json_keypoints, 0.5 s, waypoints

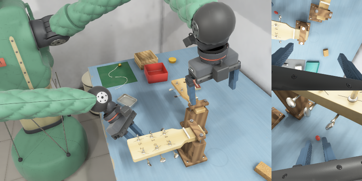R 783 380 43, 56 45 -70, 63 -77 0, 26. L 885 556 273, 3 20 -98, 15 97 20, 110. Camera 1218 174 675, -70 32 -64, 44 90 -3
{"right": {"points": [716.5, 325.1, 126.3, 768.5, 397.5, 42.7, 797.7, 361.7, 42.7]}, "left": {"points": [881.0, 532.6, 390.1, 895.1, 619.3, 285.6, 874.9, 493.6, 259.4]}}

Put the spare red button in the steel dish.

{"right": {"points": [743.4, 338.0, 98.0, 791.1, 413.4, 14.4, 822.3, 379.4, 14.3]}, "left": {"points": [880.3, 533.1, 390.6, 894.4, 619.8, 286.1, 874.4, 494.0, 259.9]}}
